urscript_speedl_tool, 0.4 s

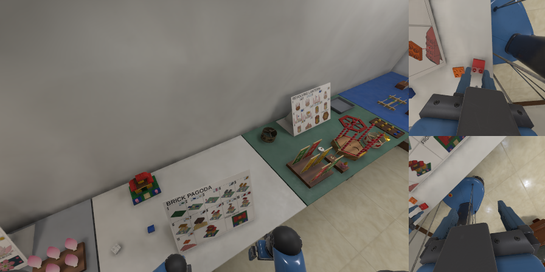R 221 774 122, 0 100 0, 100 0 -3, 94. L -94 941 83, 0 100 0, 16 0 -99, 28. Base. Camera 991, 0 73 68, 100 0 0

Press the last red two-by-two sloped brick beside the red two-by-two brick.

speedl(in_tool([0.000, 0.000, 0.000, 0.00, 0.00, 0.00]), a=5) # right
rq_move(0) # right
speedl(in_tool([0.001, 0.004, 0.041, 0.00, 0.00, 0.01]), a=5) # left
rq_move(179) # left
set_base([0.000, 0.000, 0.000])
